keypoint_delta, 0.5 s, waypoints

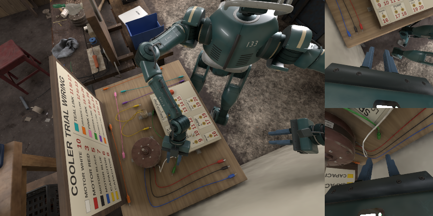R -5 710 54, -14 81 -56, 97 0 -25, 35. L 395 618 130, -51 85 12, 22 0 97, 25. Base. Camera 1598, -7 91 41, 100 8 0

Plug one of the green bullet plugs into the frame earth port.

R479468549538528537521530563 L501500499499500502498500502 B500500500
